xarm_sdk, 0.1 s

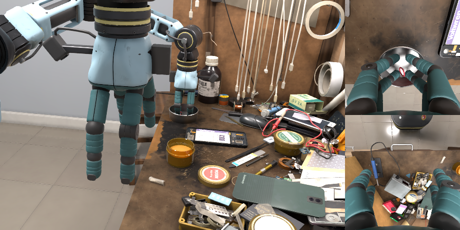R 449 -100 218, 0 0 -100, 0 100 0, 112, tips 19 -66 131, 19 66 131, -19 66 131, -19 -66 131. L 487 432 24, 0 0 -100, 0 -100 0, 9, tips 19 13 131, 19 -13 131, -19 -12 131, -19 13 131. Camera 543 -437 417, -9 90 -43, 99 12 4
right.set_servo_cartesian([449.2, -99.8, 218.0, -179.9, -0.1, 180.0])
right.set_gripper_position(850)
right.move_thumb(18.6, -65.9, 131.2)
right.move_index(18.6, 65.7, 131.2)
right.move_middle(-18.6, 65.7, 131.2)
right.move_ring(-18.6, -65.7, 131.2)
left.set_servo_cartesian([486.9, 432.4, 23.7, -179.9, 0.2, 0.1])
left.set_gripper_position(71)
left.move_thumb(18.6, 12.8, 130.9)
left.move_index(18.6, -12.7, 131.2)
left.move_middle(-18.6, -12.4, 131.2)
left.move_ring(-18.6, 12.8, 131.0)

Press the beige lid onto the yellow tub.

right.set_servo_cartesian([449.2, -99.7, 218.0, -180.0, -0.1, 180.0])
left.set_servo_cartesian([487.2, 432.7, 35.7, -179.9, 0.1, 0.1])
left.set_gripper_position(77)
left.move_thumb(18.6, 12.9, 130.8)
left.move_index(18.6, -13.1, 131.3)
left.move_middle(-18.6, -12.8, 131.3)
left.move_ring(-18.6, 12.8, 131.1)
